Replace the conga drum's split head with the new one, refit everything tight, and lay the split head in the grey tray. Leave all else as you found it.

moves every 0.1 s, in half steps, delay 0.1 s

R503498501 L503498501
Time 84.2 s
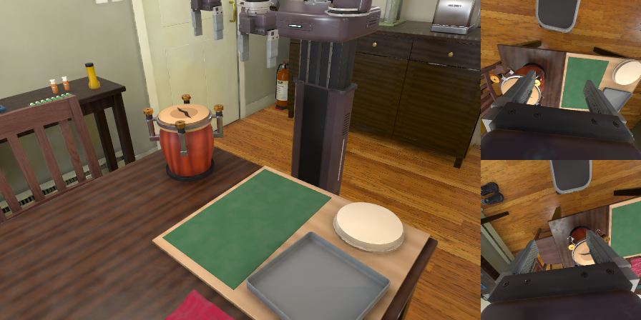C531 R474556542501600501570500429094e496439570 L512564493499600500570500429094e542446507

B502503500
B509512499
L502500499 B517523497
B526534495
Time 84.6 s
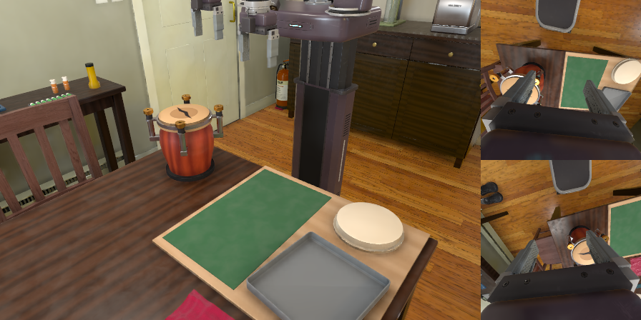C531 R474556541501600500570500429094e496439568 L512564491500600499570500428094e542446505

B532542494
B536548494
B537551494
B537550494
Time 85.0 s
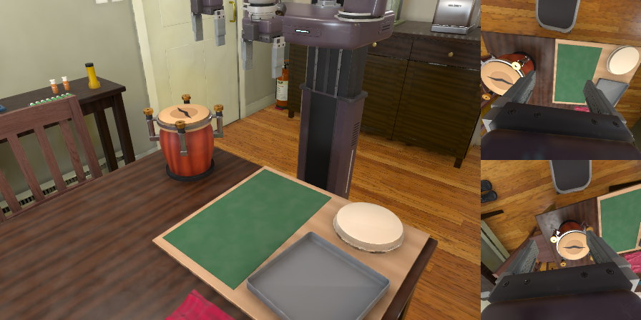C531 R477556518501600501569500427094e499439548 L514565467499600500569500427094e544446485

B534545494
B529538495
B522529496
B513518498
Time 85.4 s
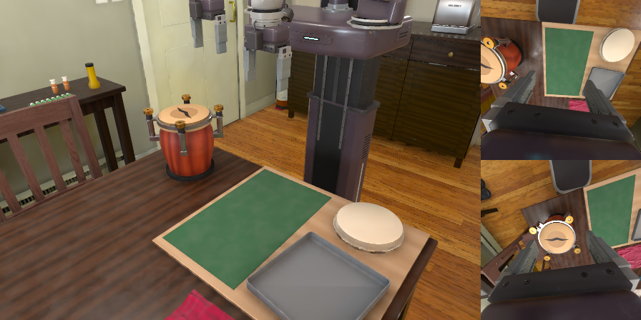C531 R479556496501600501568501426094e502438526 L515565445499600500567500426094e546446461

hold
hold
hold
R499500503
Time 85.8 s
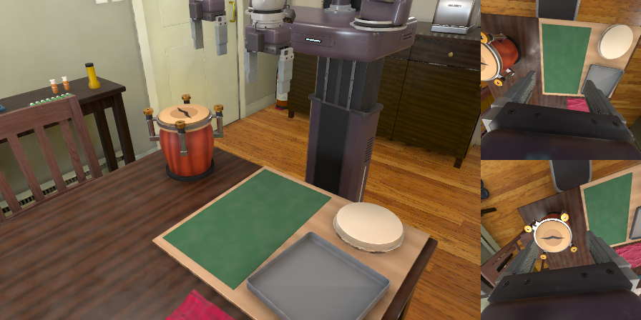C531 R480556494501600501567500426094e503438521 L516564443499600500567500426094e546446456

hold
hold
hold
hold
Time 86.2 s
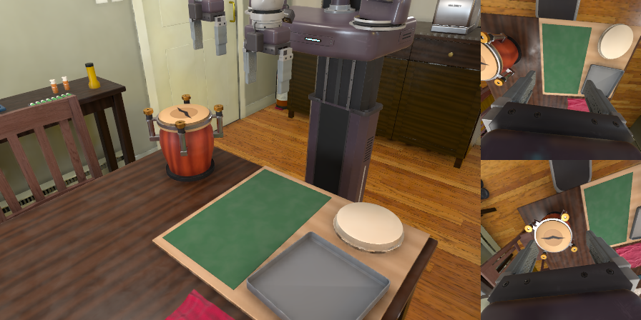C531 R479556493501600501567500426094e502439520 L515565442500600500567500426094e546446456

hold
R502500504 L502500504
R501512502e499512498 L501510502e500512500
R502528499e500530500 L502528499e500530500
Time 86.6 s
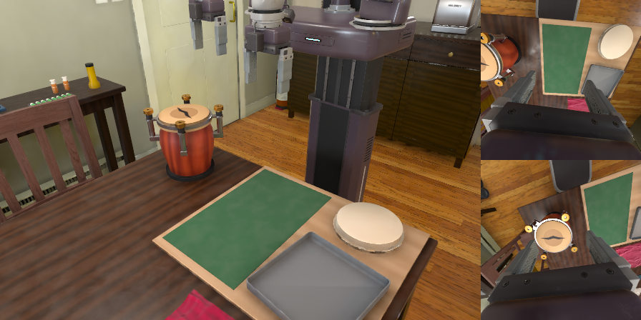C531 R479556494501600501567500426094e502439520 L515565443500600500567500426094e546446456

R502542499e500544500 L502544499e499544498
R502550499e496548495 L502552499e495550498
R501550502e495548494 L501550502e495548498
R501546502e498544496 L501544502e497544499
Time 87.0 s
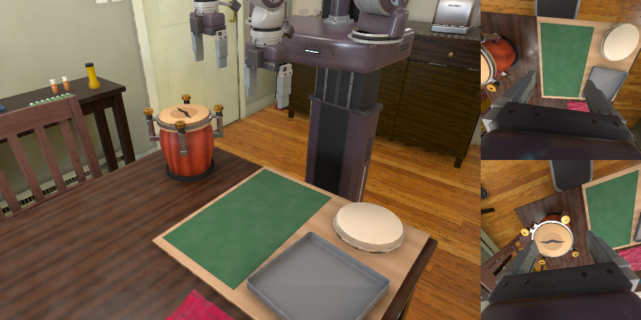C531 R479564494501600501567500426094e502446519 L515573443500600500567500426094e545455456

R503540501e501542502 L503540501e500542500
R503534503e505540506 L503534501e505538502
R503520503e509530509 L503520501e511528504
R503506501
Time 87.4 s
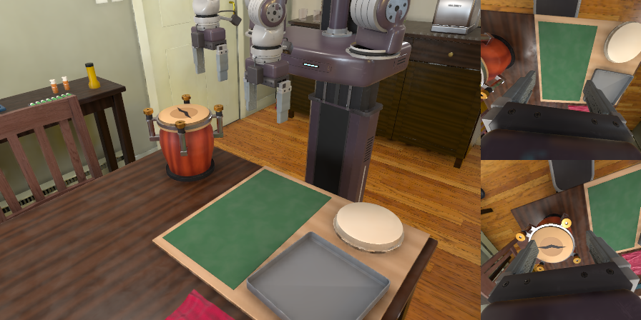C531 R479574494501600501567500426094e502456519 L515583443500600500567500426094e545463455

hold
hold
hold
hold
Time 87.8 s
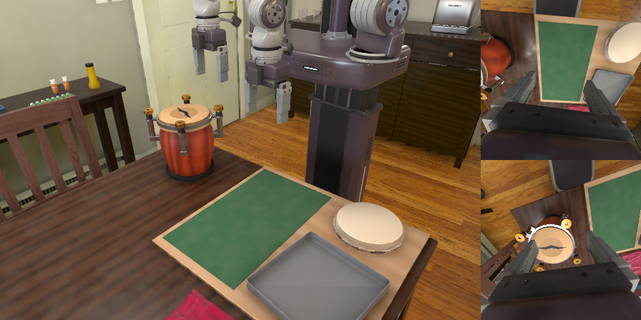C531 R479574494501600501567500426094e502457520 L515583443499600500567500426094e546465456

R495502509498524501460 L489502505500526500460
R488506516498550501460 L474502510502556499460
R477510526498576501470 L448502517502586499460
R469514534500594500500 L427504522500606500486
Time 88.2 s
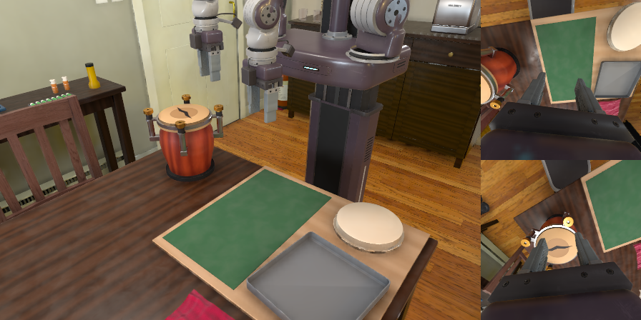C531 R478575495500600500554500416054e501457521 L513583443500600500552500415059e544466456

R461520540500602500500 L409506528500616500500
R455524546500604500500 L400506532501620502500
R452526550500606500500 L397506535501620502500
R452526550501606502500 L396506536501620502500
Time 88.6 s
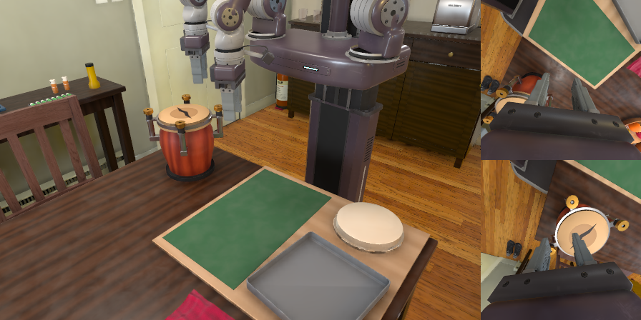C531 R469580504501600500477500403044e495459522 L492585450501600500464500407045e534472459

R455526546501604502500 L396506538503618501500
R458524543501604502500 L396506538503620503500
R465520535500604500500 L406506535502618504500
R472514526500602500500 L418504532502616504500
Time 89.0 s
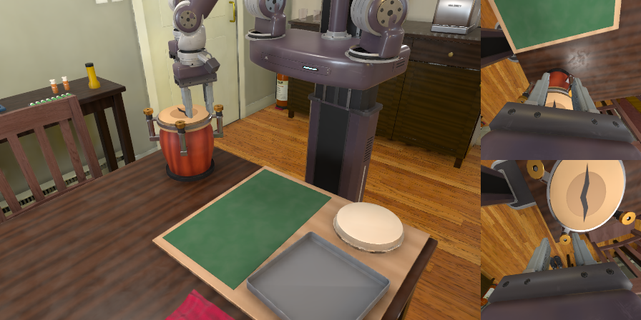C531 R459586513501600500416500446044e486463525 L470586457501600500406501466045e522482463

R482510514501586502500 L440502527502598504500
R491506509501566502500 L461502520502574504500
R497502503501536502500 L483500510501540502500
L496498502501514502500
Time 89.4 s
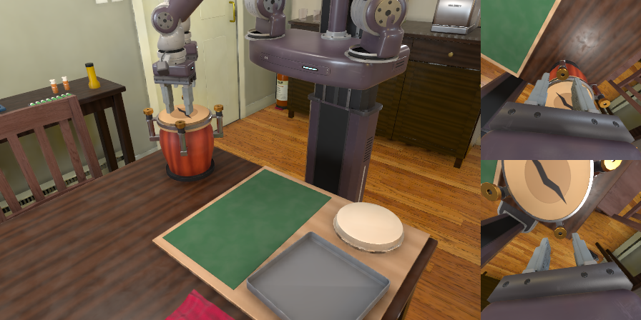C531 R455588516500600500400500499044e481466526 L459587463501600500404501529045e516490467

hold
R504498498500500500500
hold
hold
hold
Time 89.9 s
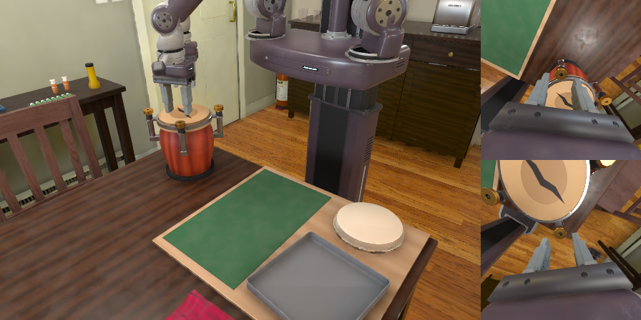C531 R456588516500600500400500501044e481466526 L458587463500600500405500531045e515491467

hold
R504496500 L504496500
hold
R504496500
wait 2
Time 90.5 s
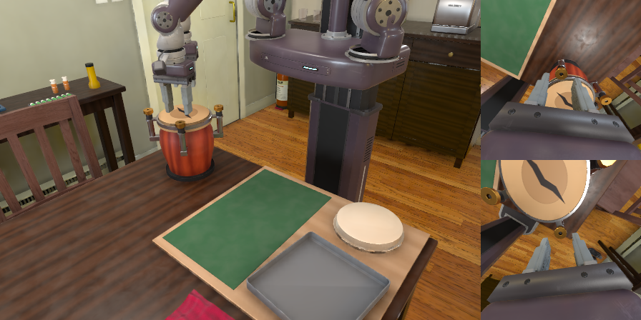C531 R456588516500600500400500501044e481466526 L458587463500600500405500531045e515490467

hold
R505510496500530500500 L504510498500532500500
R506524493500564500500 L501522497500566500500
R505538496500592500500 L501536497500594500500
R502542499498606501500 L502540499501606502500
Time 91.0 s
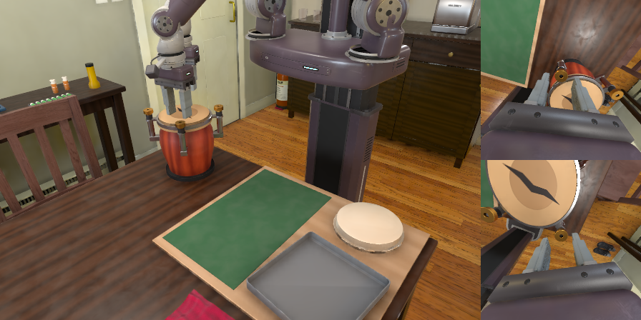C531 R456590516500600500403500523044e479467525 L458589462500600500414500551045e515492467

R503536501498600501500 L504534500501602502500
R503522501498582501500 L504522500501584502500
R504508500500548500500 L503508501500550500500
R504502500500518500500 L502500499500518500500
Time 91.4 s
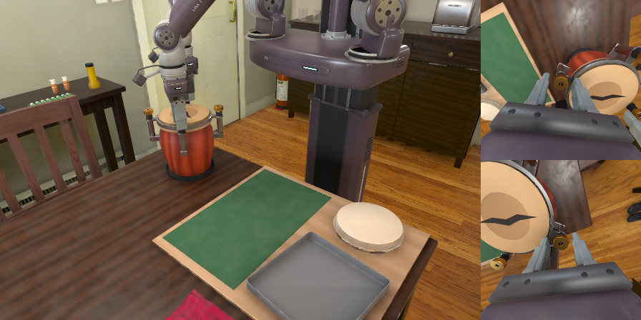C531 R456598516500600500443500582044e474473523 L458596462500600500472500596045e513496467

hold
hold
R502498499501500502460 L504498500500500500460
R502496499501500502460 L504498500500500500460
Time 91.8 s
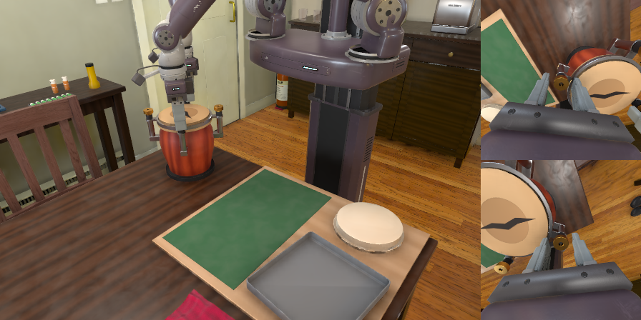C531 R456598516500600500446500584044e474473523 L458596462500600500475500597044e512497467

R504496500500500500461 L503498501500500500470
hold
R504496500500492500500 L504498498501490502500
R504496500500450500500 L504498498500450500500
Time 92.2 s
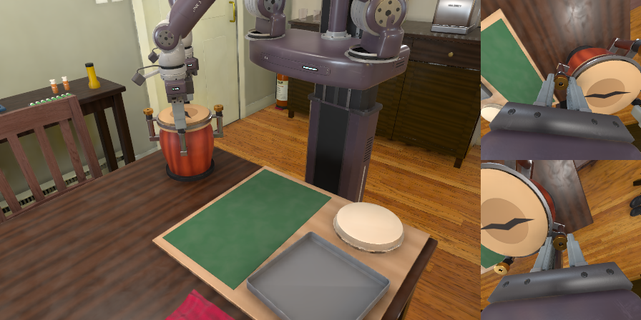C531 R456598516500600500446500584027e474473522 L458596462500600500475500597028e513497467

R504496498503404501500 L504498498500404500500
R504496498503380501500 L504498498500380500500
R504496498501374502500 L504498498498376501500
R504496498500374500500 L504498498497374499500
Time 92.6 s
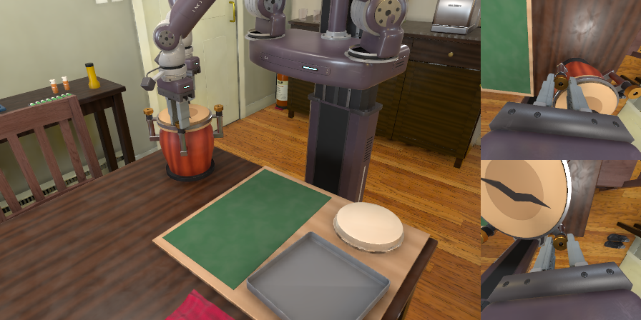C531 R456598516500600500405500532027e474473522 L458596462500600501420500560028e513496466

R502496499501374502500 L504498498499374498500
R502496499501374502500 L504498498499376498500
R502496499501374502500 L504498498499376498500
R502496499501376502500 L504498498499376498500
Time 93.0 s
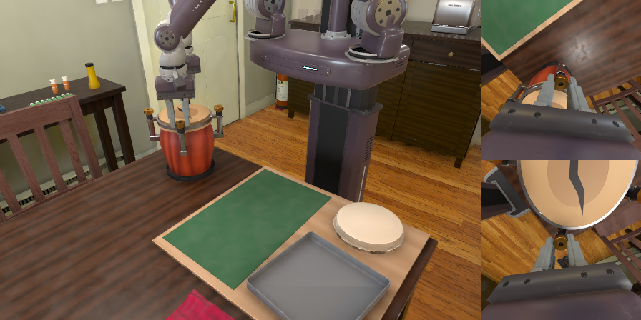C531 R456598516500600500416500445027e474473522 L458596462499600501403499474028e513496466

R502496499503376501500 L504498498499374498500
R502496499503376501500 L504498498498376496500
R502496499503374501500 L504498498498374496500
R502496499503374501500 L504498498499374498500
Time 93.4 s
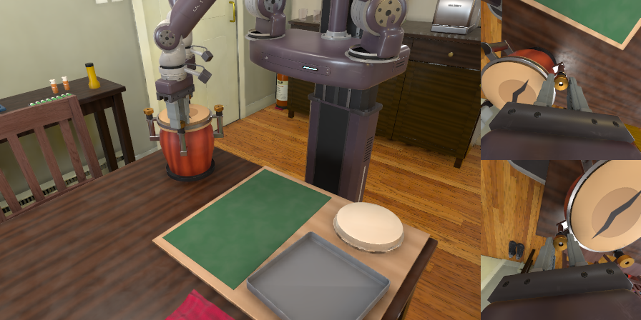C531 R456598515500600500490500400027e473473522 L458596462500600500460500408028e513496467

R503496501503374501500 L504498498500374500500
R503496501503374501500 L504498498500376500500
R503496501503374501500 L504498498500376500500
R503496501503374501500 L504498498500376500500
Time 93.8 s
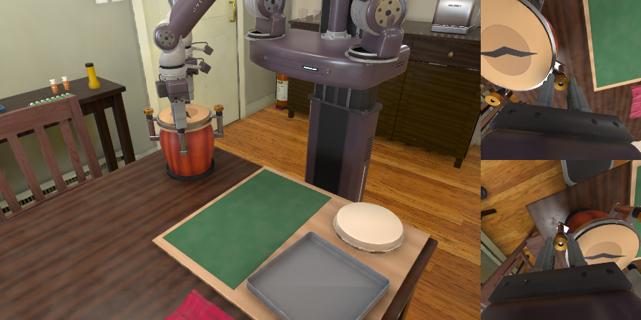C531 R456598515500600500572499431027e473473522 L458596462500600500547500412028e513497467

R503496501501374502500 L504498498499374498500
R503496501501376502500 L504498498499376498500
R503496501502376504500 L504498498499376498500
R503496501502374504500 L504498498497374499500
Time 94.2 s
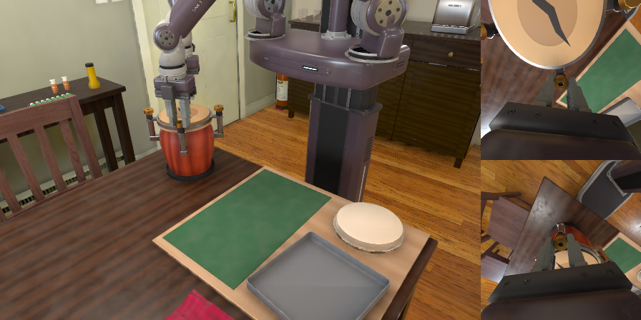C531 R456598515501600500599499514027e473473522 L458596462500600501598500482028e513497466

R501496502501374502500 L504498498497374499500
R501496502501376502500 L504498498499376498500
R503496501501376502500 L504498498499376498500
R502496499501376502500 L504498498499376498500
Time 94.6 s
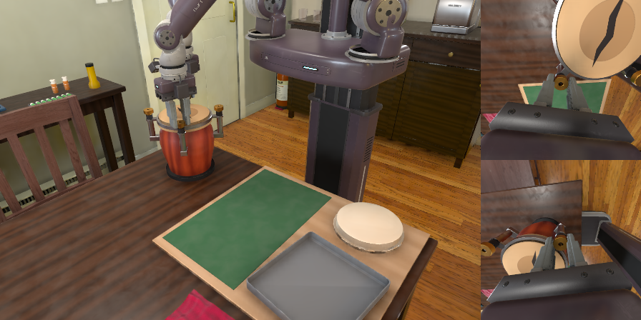C531 R456598515500600500551500586027e472473522 L458596462499600500575500566028e513497467

R502496499501384502500 L504498498499382498500
R502496499501426502500 L504498498499424498500
R502496499501470502500
hold
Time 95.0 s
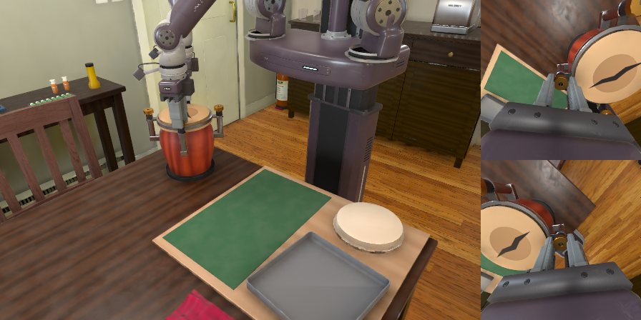C531 R456598516500600500487500599027e472473522 L458596462500600500518500598028e513497467

L504498498500500500500
hold
R502496499501502502512 L504498498500500500511
R502498499501506502500 L504498498500504500500
R502496499500516500500 L504498498500516500500
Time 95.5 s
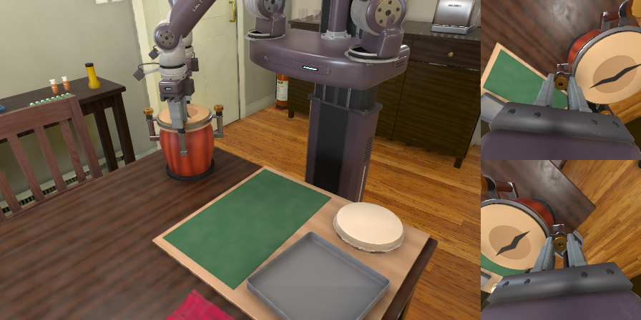C531 R456598516500600500486500599027e472472522 L458596462500600500518500598038e513497467

R503498501500556500500 L503498501500556500500
R503498501500598500500 L503498501500598500500
R503500501500618500500 L503498501500618500500
R503498501498624501500 L503498501502624499500
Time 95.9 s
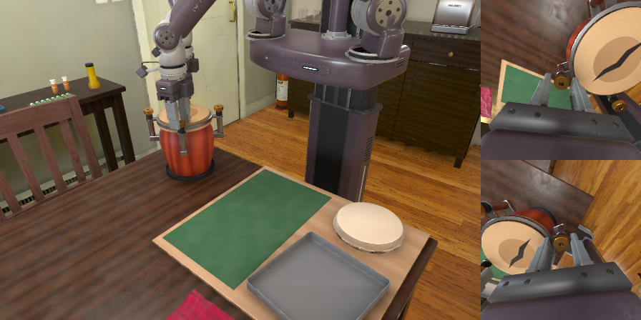C531 R456598515500600500524500597039e472472522 L458596462500600500553500585039e513497467

R504498500498626501500 L503500501503624501500
R504498500497624499500 L504500498503624501500
R502498499499624498500 L504498498501624502500
R502498499499624498500 L502498499500624500500
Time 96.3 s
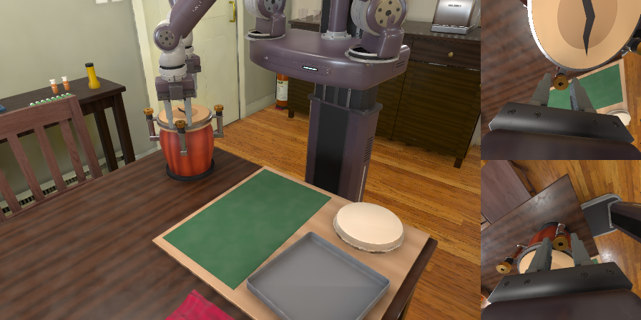C531 R456598515500600500590501543039e473473522 L458596462500600500599500512039e513497466

R503500501500624500500 L503498501500624500500
R503500501498624501500 L503498501500624500500
R504498500498624501500 L504498500501624502500
R504498500498624501500 L504498500503624501500
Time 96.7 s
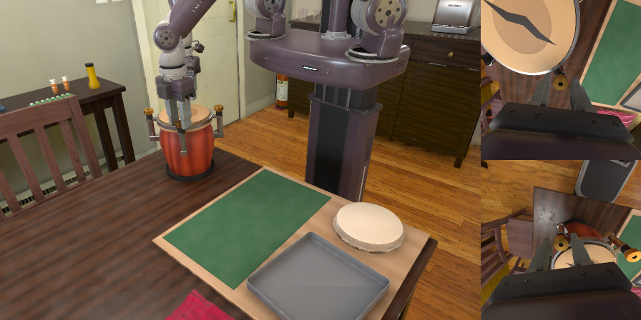C531 R456598516500600500594500467039e472473522 L458596462500600500579500439039e513497467

R504498498499624498500 L504498498502624499500
R502498499497624499500 L502498499500624500500
R502498499497624499500 L502500499500624500500
R503500501498624501500 L503500501501624502500
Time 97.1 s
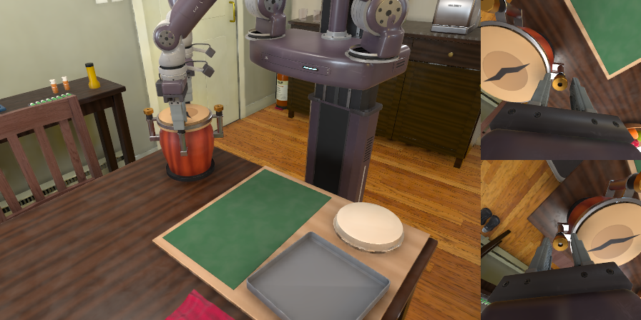C531 R456598515500600500523500403039e473473522 L458596462500600500491500400039e513497466

R504500500500624500500 L503498501501624502500
R504498500500624500500e500502500 L503498501501624502500e496496500
R502498499498624501500 L502498499500624500500
R502498499498624501500 L504500498500624500500
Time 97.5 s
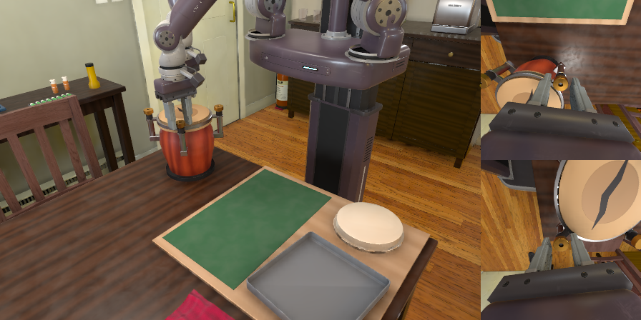C531 R456598516500600501438500421039e473473522 L458597462500600500417500445039e513497467

R503498501497624499500 L504500500500624500500
R503498501498624501500 L503498501501624502500
R502498499498624501500 L503498501501624502500
R504498498498624501500 L504498498501624502500
